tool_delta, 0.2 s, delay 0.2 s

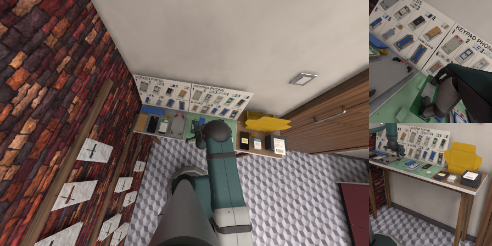R 74 929 330, -15 94 30, 10 -28 95, 23, tips 17 20 107, 17 72 108, 6 45 63. Base. Head 85 69. Camera 988, 0 93 36, 100 0 0

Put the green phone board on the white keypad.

R500500500500500500497t500501499i500497499m500499504 B510500500 E499500
